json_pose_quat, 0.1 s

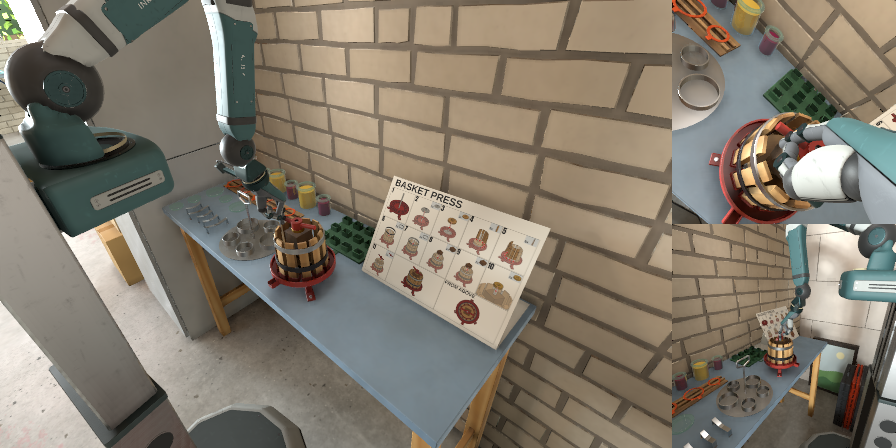R 359 -32 1034, -32 5 -95, 93 -14 -33, 0, tips 32 78 95, 32 108 122, 5 40 64. Base. Camera -130 -664 1535, 65 53 -55, 59 -80 -7
{"arm": {"position": [0.359, -0.032, 1.034], "rotation": [0.125, -0.749, -0.642, 0.108], "gripper": 0.000, "thumb": [0.032, 0.078, 0.095], "index": [0.032, 0.108, 0.122], "middle": [0.005, 0.040, 0.064]}, "base": [0.000, 0.000, 0.000]}

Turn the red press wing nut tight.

{"arm": {"position": [0.345, -0.035, 1.060], "rotation": [0.127, -0.754, -0.635, 0.107], "thumb": [0.033, 0.078, 0.094], "index": [0.039, 0.123, 0.114], "middle": [0.006, 0.040, 0.064]}}
